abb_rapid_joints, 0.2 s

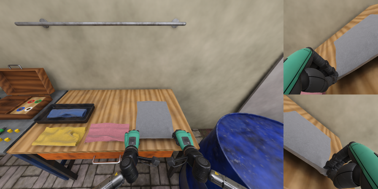R joints -8 56 -39 125 -37 -49 86, 404 -201 838, 47 0 -88, 88 2 47, 0, tips 14 50 121, 23 52 126, 4 53 126, -13 47 121, -27 49 109. L joints 3 25 -55 116 -45 -65 71, 401 32 842, 46 0 -89, -89 -1 -46, 0, tips 15 -45 124, 23 -53 126, 4 -45 125, -13 -47 121, -28 -49 110. Torso joints 320. Base. Head 0 34. Camera 112 0 1389, 79 0 -61, 0 -100 0
T_ROB_R: MoveAbsJ [-7.6,56.4,-39.5,124.7,-36.6,-49.2,86.2], vmax, fine, tool0;
T_ROB_R: g_MoveTo 0.0;
T_ROB_R: Set_thumb [14.1,49.5,120.6];
T_ROB_R: Set_index [23.4,51.9,125.8];
T_ROB_R: Set_middle [3.9,53.2,125.9];
T_ROB_R: Set_ring [-12.8,47.1,121.3];
T_ROB_R: Set_little [-27.2,49.1,109.4];
T_ROB_L: MoveAbsJ [3.0,25.2,-55.0,116.2,-45.0,-65.1,71.2], vmax, fine, tool0;
T_ROB_L: g_MoveTo 0.0;
T_ROB_L: Set_thumb [15.3,-44.7,123.9];
T_ROB_L: Set_index [22.5,-52.6,126.4];
T_ROB_L: Set_middle [3.7,-45.3,124.8];
T_ROB_L: Set_ring [-12.9,-47.3,121.1];
T_ROB_L: Set_little [-27.8,-49.3,109.7];
Set_torso [319.6];
Set_base [0.0,0.0,0.0];
Set_head [-0.1,34.5];

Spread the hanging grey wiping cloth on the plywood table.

T_ROB_R: MoveAbsJ [-7.7,56.6,-40.2,124.3,-35.6,-49.3,86.0], vmax, fine, tool0;
T_ROB_R: Set_thumb [18.5,70.5,108.9];
T_ROB_R: Set_index [19.2,33.4,116.5];
T_ROB_R: Set_middle [4.6,43.2,119.9];
T_ROB_R: Set_ring [-12.7,46.9,121.3];
T_ROB_R: Set_little [-27.6,49.4,109.3];
T_ROB_L: MoveAbsJ [2.4,25.3,-55.0,116.0,-44.0,-65.1,71.0], vmax, fine, tool0;
T_ROB_L: Set_thumb [20.0,-76.5,106.3];
T_ROB_L: Set_index [18.6,-30.5,116.0];
T_ROB_L: Set_middle [4.9,-37.2,120.5];
Set_base [0.1,0.0,0.0];
